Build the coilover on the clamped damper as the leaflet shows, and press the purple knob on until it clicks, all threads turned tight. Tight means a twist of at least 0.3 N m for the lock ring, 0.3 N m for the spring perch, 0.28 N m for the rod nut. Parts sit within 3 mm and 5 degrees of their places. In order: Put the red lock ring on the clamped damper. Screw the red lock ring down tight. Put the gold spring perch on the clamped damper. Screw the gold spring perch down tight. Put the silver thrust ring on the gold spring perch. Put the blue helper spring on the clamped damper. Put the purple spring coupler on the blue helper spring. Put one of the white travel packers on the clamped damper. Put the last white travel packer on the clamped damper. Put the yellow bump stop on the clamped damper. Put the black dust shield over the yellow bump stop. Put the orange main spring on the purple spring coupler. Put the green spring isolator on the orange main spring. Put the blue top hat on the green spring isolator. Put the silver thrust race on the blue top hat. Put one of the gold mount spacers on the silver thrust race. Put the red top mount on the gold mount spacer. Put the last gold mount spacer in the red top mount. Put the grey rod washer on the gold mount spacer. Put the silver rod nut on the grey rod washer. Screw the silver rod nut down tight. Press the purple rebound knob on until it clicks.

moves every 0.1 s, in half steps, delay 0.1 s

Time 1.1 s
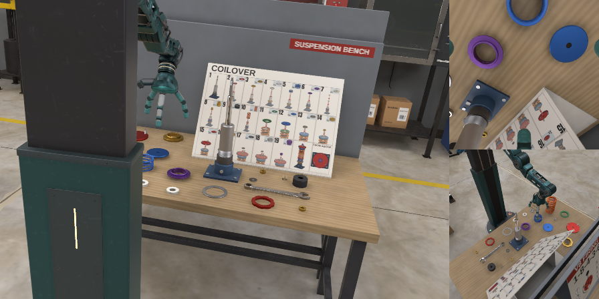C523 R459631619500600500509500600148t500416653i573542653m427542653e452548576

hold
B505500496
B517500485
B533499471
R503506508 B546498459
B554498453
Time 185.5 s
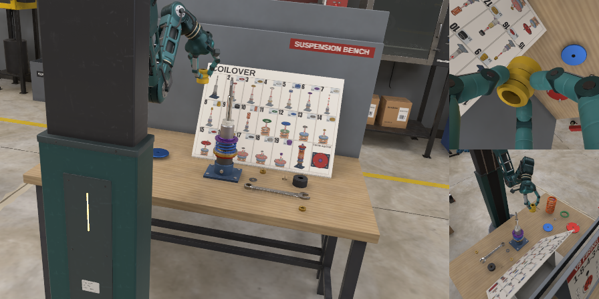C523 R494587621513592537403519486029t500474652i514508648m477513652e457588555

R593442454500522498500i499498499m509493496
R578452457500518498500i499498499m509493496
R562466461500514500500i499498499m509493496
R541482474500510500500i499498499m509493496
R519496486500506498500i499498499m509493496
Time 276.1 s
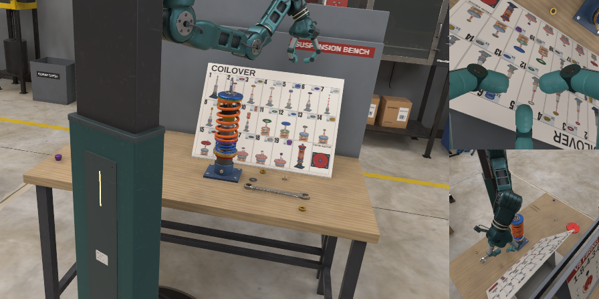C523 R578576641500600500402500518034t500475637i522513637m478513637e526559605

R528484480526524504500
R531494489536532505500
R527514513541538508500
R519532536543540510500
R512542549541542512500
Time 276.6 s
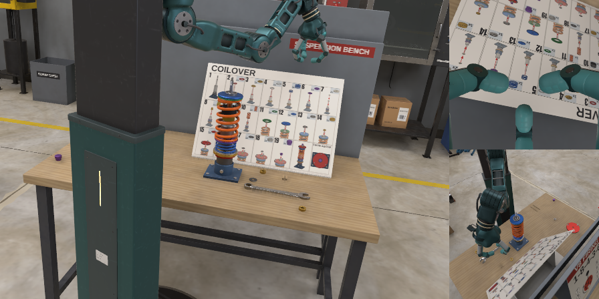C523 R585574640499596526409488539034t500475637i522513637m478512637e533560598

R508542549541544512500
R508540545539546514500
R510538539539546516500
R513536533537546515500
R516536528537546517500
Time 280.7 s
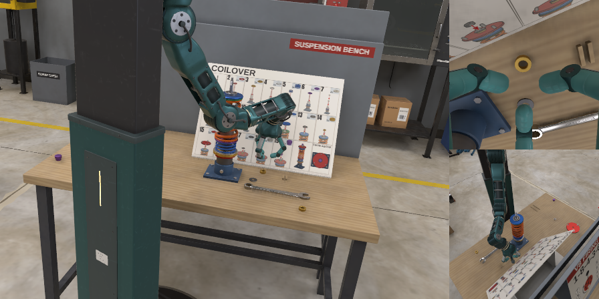C523 R557665622500600500545500411034t500475637i522513637m478512637e510610569

R500528500
R498544500
R500554500
R500554500
R500548500
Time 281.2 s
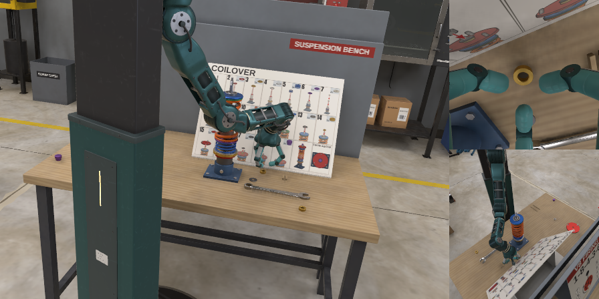C523 R556675622500600500545500411034t500475637i522513637m478512637e510610569

R500534500
R500522500
R500510500
hold
hold
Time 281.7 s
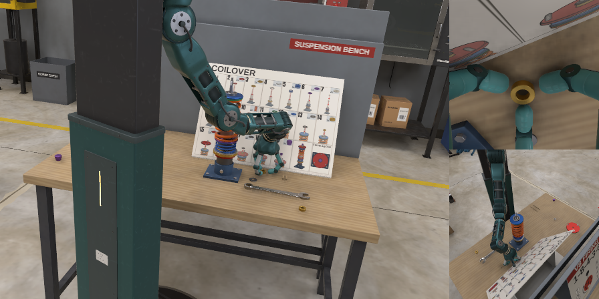C523 R557681622500600500545500411034t500475637i522513637m478512637e511609570

hold
hold
hold
R498500500
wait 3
Rt500505500i496497500m505497500
R500502500
Rt500505500i495497500
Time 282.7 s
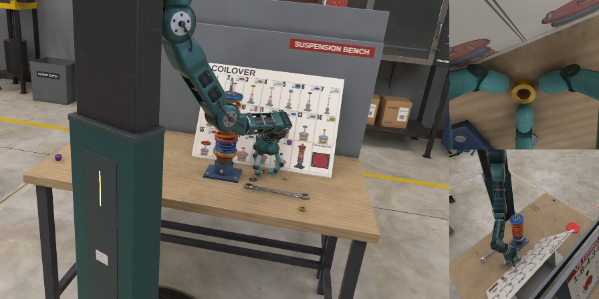C523 R556681622500600500545500411033t500475637i521512637m479512637e511610570

Rt500504500i495497500m505497500
Rt500503500i495497500m505497500
Rt500499500i499500500m501500500
Rt500501498i497498497m503498497
Rt500504496i494496494m506496494
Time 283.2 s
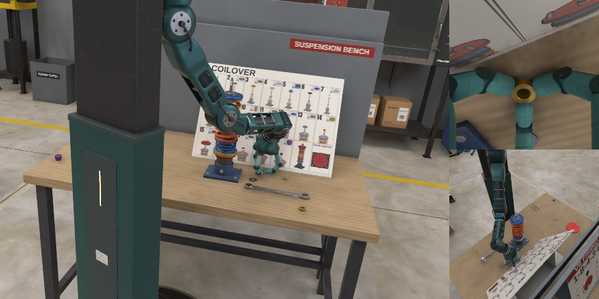C523 R556681622500600500545500411021t500480637i516509638m484509638e511610570

Rt500506496i491495494m508495494
Ri492495495
R500498500i493496496
R500492500
R502482500500498498500
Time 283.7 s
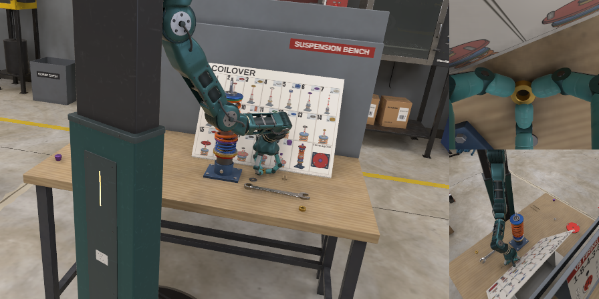C523 R556682622500600500545500411019t500481635i515509635m485509635e511610570

R508466499500496496500
R520452500501492490500
R542448502502482480500
R564452504501470470500
R580456505499462462500
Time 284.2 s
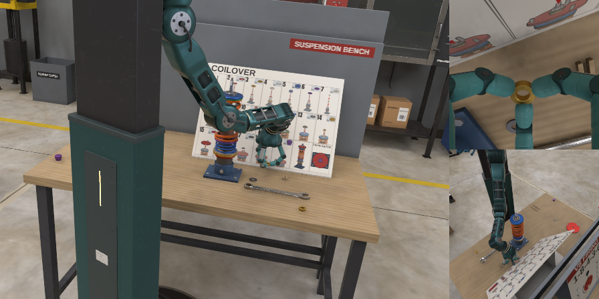C523 R561672622508600501551497414019t500481635i515509635m485509635e511610569

R586458506500458458500
R586456508498456458500
R582452507496456457500
R577448509494454457500
R575444511494454459500
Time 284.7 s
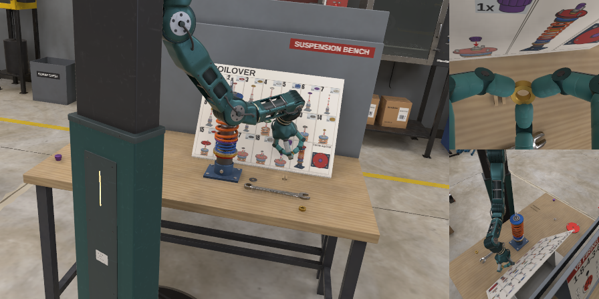C523 R584660624542590510574472439019t500481635i515509636m485509635e517605572

R569442512492452461500
R563442512492452461500
R557440511489452463500
R553440511485452464500
R547440510483450466500i494495495m506495496
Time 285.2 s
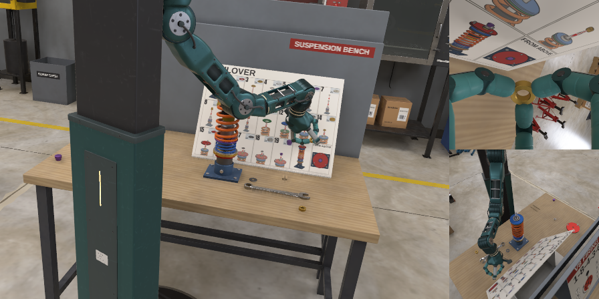C523 R603644628563572528577441477019t500481635i515509636m485509635e523599574

R543442508483450468500i494495495m506495496
R537442507481450468500i494495495m506495496
R532444507479450470500i494495496m506495496
R528446503476450472500i494495496m506495496
R524450498474450474500i494495496m506495496
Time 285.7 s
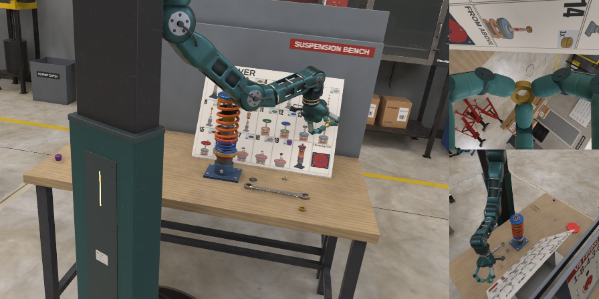C523 R614628630565559548557420521019t500481635i515509635m485509635e530592575

R519452494474450478500i494495495m506495496
R515454491472450479500i494495495m506495496
R513456487470450479500i494495495m506494496
R510458483468452481500i494495496m506494496
R506460476465452485500i494494496m506494496
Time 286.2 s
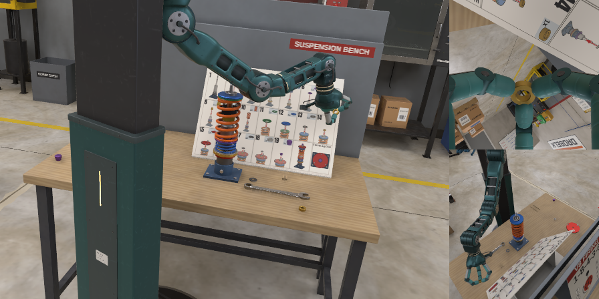C523 R619616629552560561520423560019t500481635i515509635m485509635e536585575

R505462470465452487500i494494496m506494496
R503464464463452489500i494494496m506494496
R502464458461452492500i494494495m506494495
R499462450458454494500i494494495m506494495
R497462444458454496500i494494495m506494495
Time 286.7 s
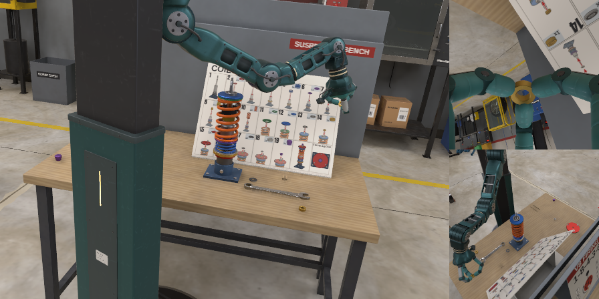C523 R619606620532575557479447582019t500481635i515509636m485509636e541576575

R496460439458456500500i494494495m506494496
R496458433456456502500i494494495m506494496
R495454427453458504500i494494495m506494496
R491450421453460506500i494494495m506494495
R489448419455462510500i494494495m506494495
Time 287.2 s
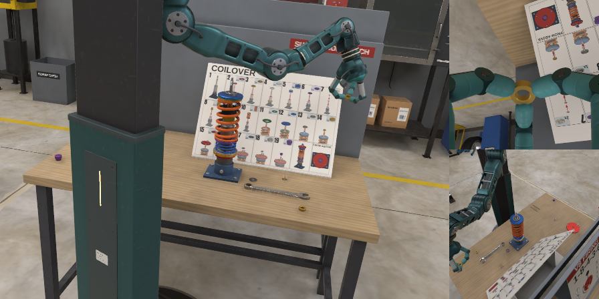C523 R618595602513594532445480581019t500481635i515509636m485509636e546566574

R489450423459466510500i494494495m506494495
R491458441467474509500i494494495m506494496
R494472461477482508500i494494495m506494496
R498486482i494494495m506494496
R501496494496498502500i494494495m506494495
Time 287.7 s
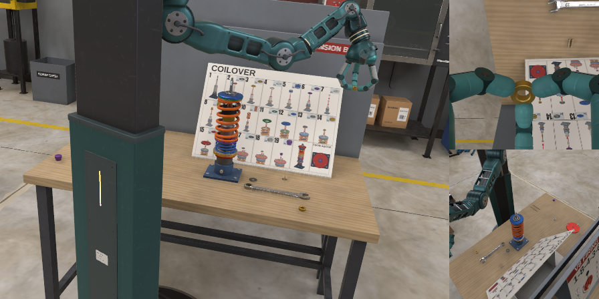C523 R615584584501600502425499566019t500481635i515509636m485509636e549559573

Ri494494495m506494495
Ri494494495m506494495
Ri494494495m506494496
Ri494494495m505494496
Ri494494495m505494496 B498500503
Ri494494495m505494496 B494500511
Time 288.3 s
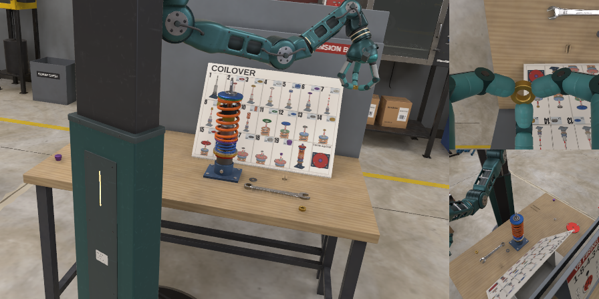C523 R615583583500600500424500565019t500481635i515509636m485509636e549558573

Ri494494495m505494496 B487500523
R496498500i494494495m505494496 B480499535
R494498499500498498500t500505497i494494495m505494496 B473499546
Ri494494495m505494496 B468498555
Ri494494495m505494496 B463498563
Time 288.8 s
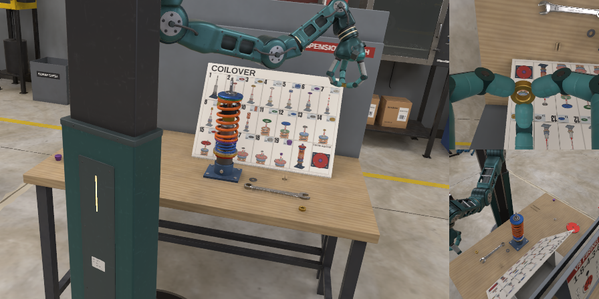C523 R605584591500600500418500558019t500481635i515509636m485509636e540558575

R498498500i494494496m505494496 B459497570
Ri494494496m505494496 B456497574
Ri494494496m505494496 B454497578
Ri494494495m505494496 B452496580
R500500500i494494495m505493496 B452496580
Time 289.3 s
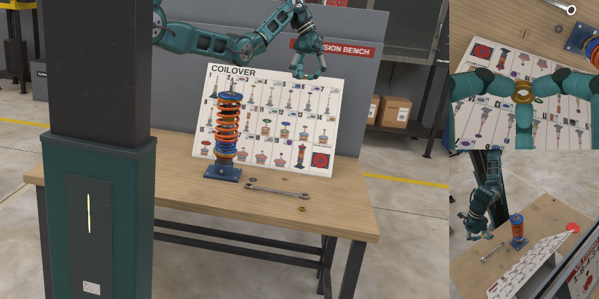C523 R574583606500600500406500534019t500481635i515509636m485509636e515559574

R500500500i494494495m505493496 B454496577
Ri495494495m505493496 B456497573
Ri495494495m505493496 B460497567
Ri495494495m505493495 B463497561
Ri495494496m505493496 B468498553
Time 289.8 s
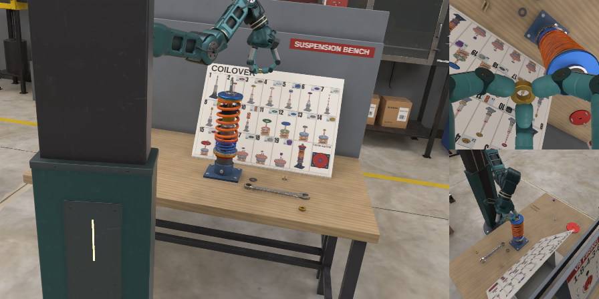C523 R539583613500600500400500509019t500481635i515509635m485509636e489559565

R502502500i494494496m505493496 B474498542
Ri494494496m505493496 B481499532
R504502502500500502500i495493496m505493496 B487499520
Ri494493496m505493496 B494499509
R504500502i495493496m505493496
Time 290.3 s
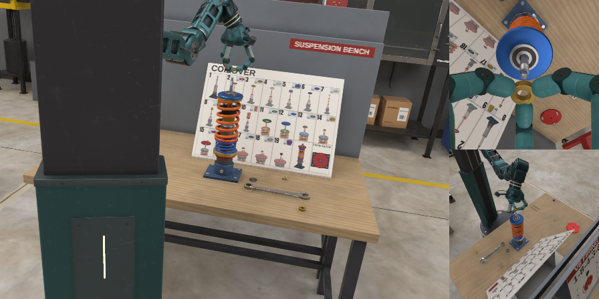C523 R517583612500600501400500492019t500481635i515509636m485509636e477559558

R502500502i495493496m505493496
Ri495493495m505493496
Ri495493495m505493496
Ri495493495m505493496
Ri495493495m505493495
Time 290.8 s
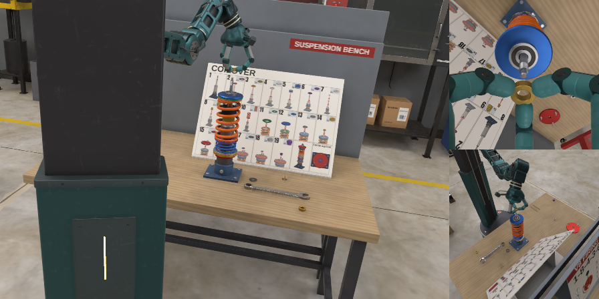C523 R517584612500600500400500492019t500481635i515509636m485509636e477558558

Ri495493496m505493496
Ri495493496m505493496
Ri495493495m505493496
Ri495493495m505493496
R500500498i495493495m505493496 B500500500
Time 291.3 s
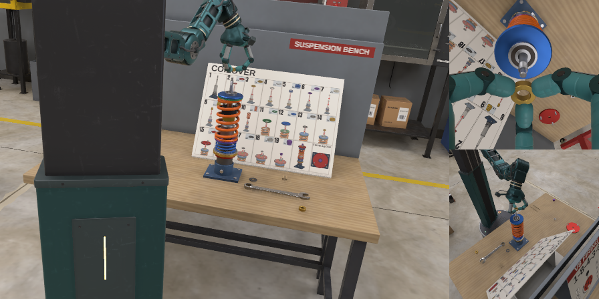C523 R517583612500600500400500491019t500481635i515509636m485509636e477558558

R502506498i495493496m505493496
R502510498i495493496m505493496
R502512498i495493496m505493496
R502508498i495493495m505493496
R500504498i495493495m505493496
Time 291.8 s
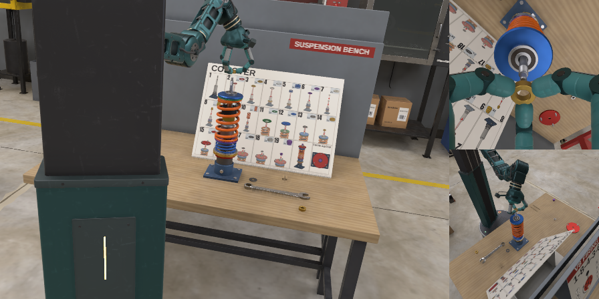C523 R517585612500600500400500491019t500481635i515509636m485509636e477560557

Ri495493495m505493496
Ri495493496m505493496
Ri495493496m505493496
R500502500i495493496m505493496
R500506500i495493495m505493496
R500514500500502500500i495493495m505493496
R500526500i495493495m505493496
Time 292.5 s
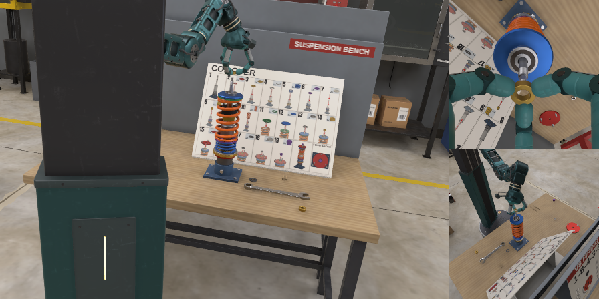C523 R517586612500600500400500491019t500481635i515509636m485509636e477561557

R500536500i495493496m505493496
R500544500i495493496m505493496
R500546500i495493495m505493495
R500544500i495493495m505493496
R500536500i495493495m505493496
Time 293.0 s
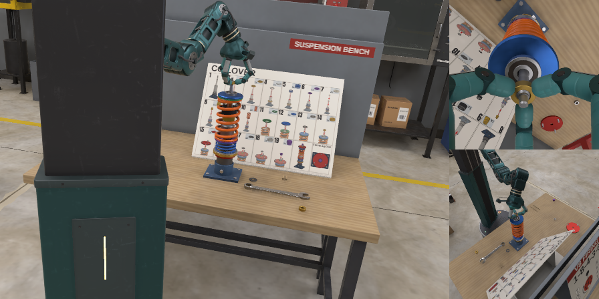C523 R517596612499600500400499492019t500481635i515509636m485509636e476567555

R500526500i495493495m505493496
R500512500i495493496m505493496
R500504500i495493496m505493496
Ri495493496m504493496
Ri495493495m504493496
